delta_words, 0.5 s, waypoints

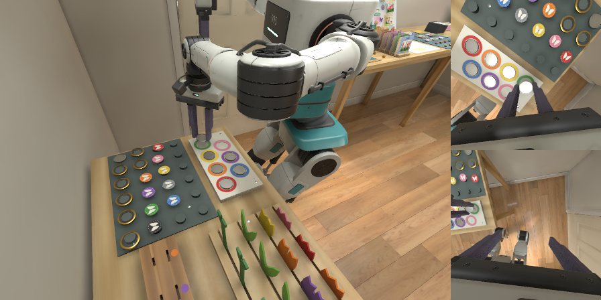R -70 255 836, 0 100 0, -14 0 99, 128. L -66 430 555, -1 100 0, -94 -1 34, 36. Base. Camera 1285, 1 67 75, 100 -2 0

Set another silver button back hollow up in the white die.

R right 0 tipaway 0 L right 65 down 14 near 3 tipright 1 close 5 B500500500
